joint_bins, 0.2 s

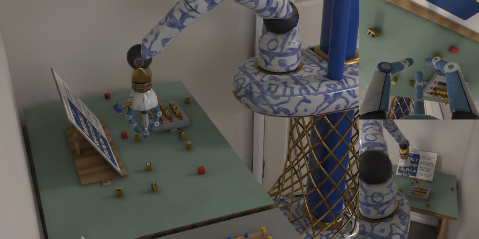R joints -35 52 -36 96 37 45 83, 547 67 69, 0 -5 -100, -19 -98 5, 30, tips 0 -23 147, 20 11 147, -20 12 147. Torso joints 579. Base. Camera 899 1587 990, -25 -83 -50, -95 32 -5

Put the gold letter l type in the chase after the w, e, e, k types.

121 140 129 100 129 143 153 54 128 128 128 128 128 128 128 128 128 128 128 128 128
